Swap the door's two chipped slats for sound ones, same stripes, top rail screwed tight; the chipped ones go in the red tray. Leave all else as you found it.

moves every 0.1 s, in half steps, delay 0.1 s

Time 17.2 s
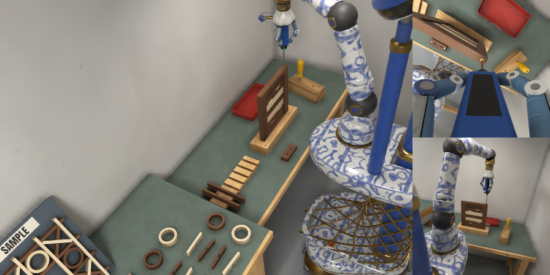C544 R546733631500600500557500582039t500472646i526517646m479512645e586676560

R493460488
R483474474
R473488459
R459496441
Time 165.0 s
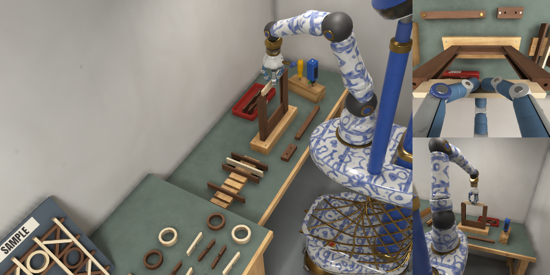C544 R530770607495600504410497457009t500488646i509503644m485508647e579676545

R500500500500500500500
R500500500
hold
Rt500503499i497500500m507497497
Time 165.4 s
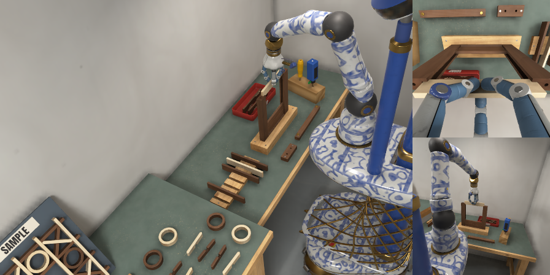C544 R530770607495600504410497457009t500488646i509503644m485508647e579676545

R501504502495500504500t500504498i495499499m509496496
R501506504491500506500i495499498m509495495
R503506503493500505500t500504498i495499498m510495495
R503502503m509495496
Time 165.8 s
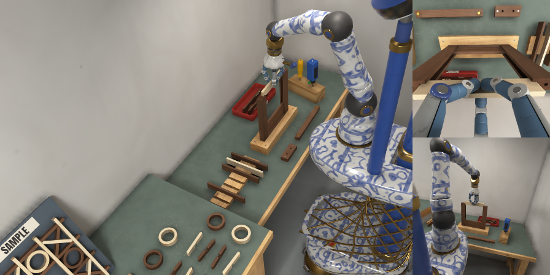C544 R531771608492600500410493457007t500489646i508503645m486508647e578676546

R500504500504500499500t500503499i496500499
R497506499507500495500m508495496
R499512498t500502499
R500516500i497501499m507495497
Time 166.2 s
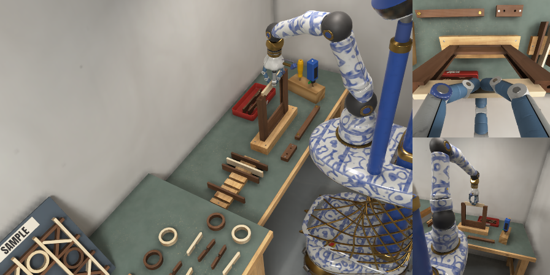C544 R530772607494600503410496457007t500490646i508502645m485508647e577676546

R500528500t500501499
R501540497i498502499m506496497
R502552499
R500556500t500502499i497502499m507495496
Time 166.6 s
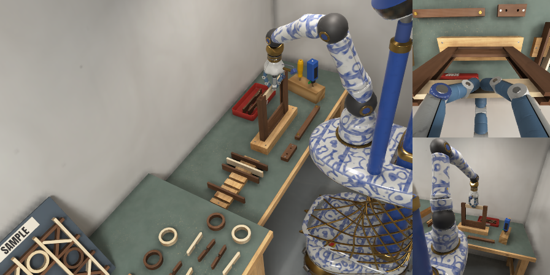C544 R531780607494600503410496457008t500489646i508503644m485508647e573678546

R501558497t500504498i495501498m509494495
R502556499t500505498i493499497m511493494e464518506
R502558499i492499497m512493494
R500560500t500505498
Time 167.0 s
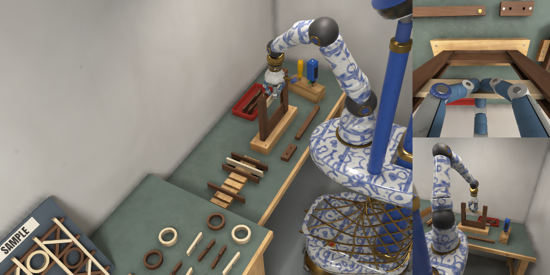C544 R530794607494600503410496457006t500490645i507502644m485507647e566682548

R501558497
R501558497t500504498i494500497m511494494
R501558497t500503499i495501498m510495495
R502556499t500502499i496502498
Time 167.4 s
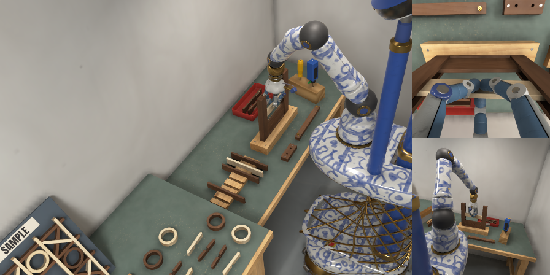C544 R531805607494600503410496458006t500490645i507502644m485507647e559686552

R502546499m509496496
R501532497i496502499
R501516497t500501499e487510505
Rt500502499e493506499
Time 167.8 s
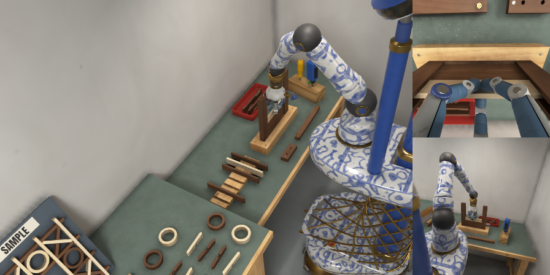C544 R531812607494600503410496458007t500490645i507503644m485508647e555689555

Ri495501498m510495495
R500502500i494501498m511494495
R500500500
hold
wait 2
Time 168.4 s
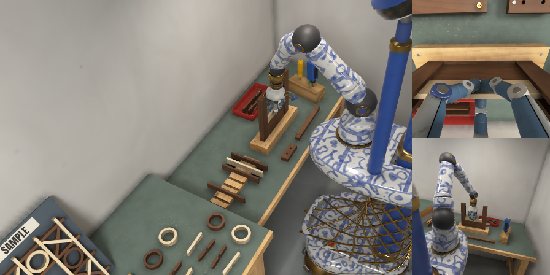C544 R531812607494600503410496457006t500490645i507502644m485508647e555689555

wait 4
Ri495501498
Rt500501500i497500499m505497498
Rt500499500i500501500m500500501
Ri501501500m499501500
Rt500498500i502501500m499501500
Rt500497500i502502500m499501499
Rt500496500i503502500m498501499
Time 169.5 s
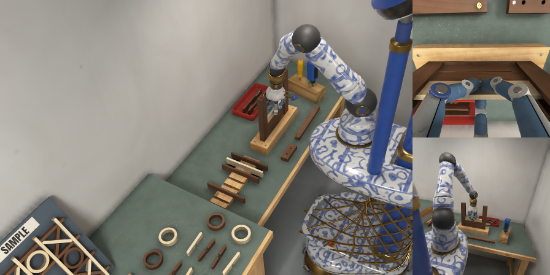C544 R531812607494600503410496457011t500488645i508503644m482509648e555689555

Rt500494501i507505502m497502499
Rt500494501i507505502m497502499
Ri506505502m499501500
Ri504503501m502500500
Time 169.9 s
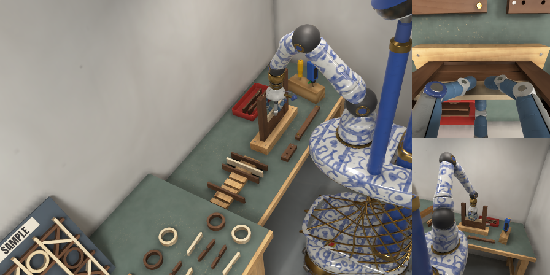C544 R531812607494600503410496457023t500482646i515508646m480511647e555689555

R500486500t500498500
R500468500i502501500
R500442500
R500418500t500499500
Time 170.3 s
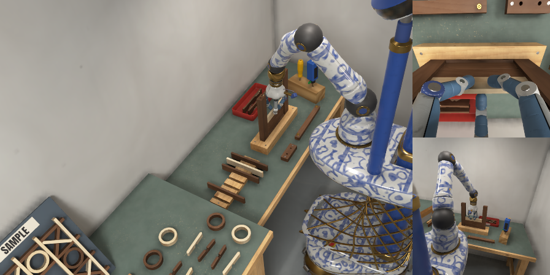C544 R531804607494600503410496457024t500480646i517510646m482510647e559686552

R500400500t500499500i501501500m499500500
R500392500
R500388500t500498500i502501500m499501500e561468475
R499386503t500499500i501500500e559474481
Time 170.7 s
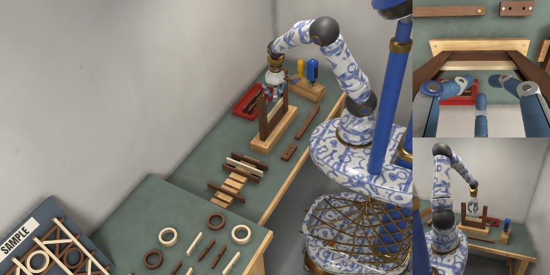C544 R531784607494600503410496457026t500479646i518511646m481510647e572678547

R498396501t500498500i502501500m499501499
R500412500
R493434492500504500500m499500500
R483452479500512500500
